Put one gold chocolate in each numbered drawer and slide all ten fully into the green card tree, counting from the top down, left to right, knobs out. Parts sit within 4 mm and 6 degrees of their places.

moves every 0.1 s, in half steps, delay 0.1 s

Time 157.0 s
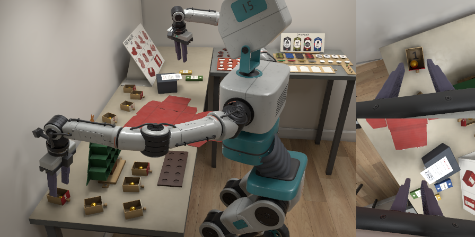C531 R501661678506596528422488561026e570613668 L390699474481598507533500594056e477639458

L497498501498500499500
hold
hold
L498514499
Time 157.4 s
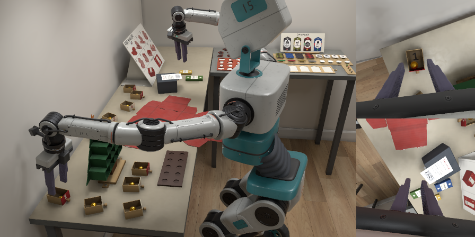C531 R501661678506596528422488561026e570613668 L390698474484598506533500594056e475638462

L497528501
L495542503
L493548502
L493542502
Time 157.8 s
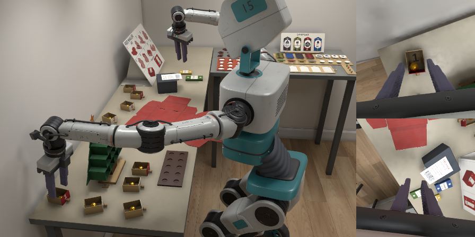C531 R501661678506596527422488561026e570613668 L389703474483598506533500594056e475641462

L493530502
L497516503
L497506501
hold
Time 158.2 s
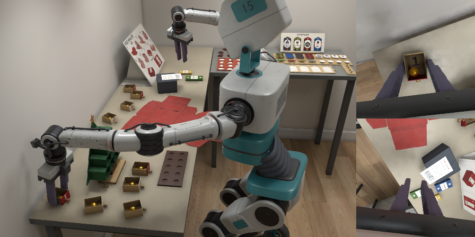C531 R501661678506596527422488561026e570613668 L388710475483598506533500594056e474643463

hold
L500500500500500500497
L501500498500500500496
hold
hold
